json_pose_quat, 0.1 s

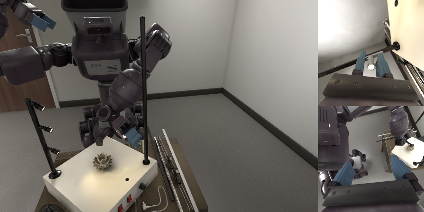R 448 -184 538, 3 78 -63, 100 -2 2, 94. L 832 135 169, 78 57 -27, -44 19 -88, 29. Camera 1383 107 599, -87 17 -46, 20 98 0
{"right": {"position": [0.448, -0.184, 0.538], "rotation": [0.295, -0.642, -0.634, -0.313], "gripper": 0.094}, "left": {"position": [0.832, 0.135, 0.169], "rotation": [0.586, -0.619, 0.501, -0.152], "gripper": 0.029}}

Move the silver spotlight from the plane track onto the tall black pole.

{"left": {"gripper": 0.036}}
